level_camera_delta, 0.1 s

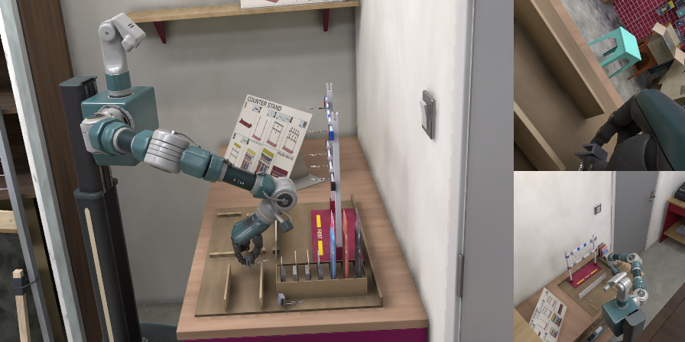R -93 860 1549, -6 97 23, -97 -1 -22, 0, tips 15 35 124, 16 57 125, 7 44 65, -9 41 58, -21 41 53. Base. Camera 903, -3 36 93, 100 8 0

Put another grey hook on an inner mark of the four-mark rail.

R501467502500491503499t501511496i502488496m500500498r499501498l500501499 B500500500
